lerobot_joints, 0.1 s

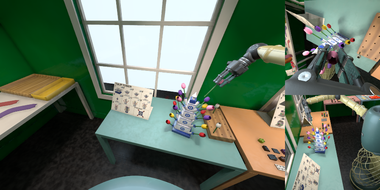R joints 122 44 53 72 -32 -86 18, 838 -319 448, -18 51 -84, -7 -86 -51, 27. Torso joints 651. Base. Camera 134 23 792, 76 21 -61, 27 -96 0
{"j1.pos": 122.0, "j2.pos": 44.3, "j3.pos": 53.2, "j4.pos": 71.9, "j5.pos": -31.9, "j6.pos": -85.9, "j7.pos": 17.8, "grip.pos": 24, "t1.pos": 650.9, "forward.pos": 0.0, "left.pos": 0.0, "turn_left.pos": 0.0}

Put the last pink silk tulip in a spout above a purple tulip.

{"j1.pos": 121.4, "j2.pos": 44.5, "j3.pos": 53.0, "j4.pos": 73.7, "j5.pos": -31.5, "j6.pos": -84.1, "j7.pos": 18.1, "grip.pos": 22, "t1.pos": 650.9, "forward.pos": 0.0, "left.pos": 0.0, "turn_left.pos": 0.0}
